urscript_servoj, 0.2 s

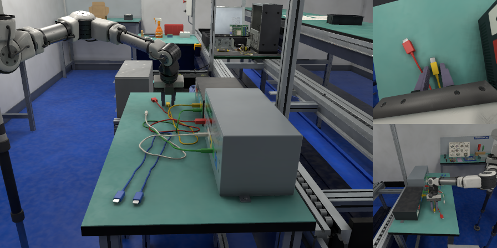R joints -64 100 103 96 -79 -89 -125, 742 249 16, -2 40 -92, 100 5 0, 26. Torso joints 619. Base. Camera 733 -1011 428, 6 93 -37, 100 -6 2
servoj([-1.1199, 1.7451, 1.8005, 1.6835, -1.3824, -1.5615, -2.1885])
rq_move(194)
set_torso([0.619])
set_base([0.000, 0.000, 0.0000])

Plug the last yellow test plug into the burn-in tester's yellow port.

servoj([-1.1198, 1.7435, 1.8027, 1.6832, -1.3786, -1.5581, -2.1887])
set_base([0.000, 0.000, 0.0001])
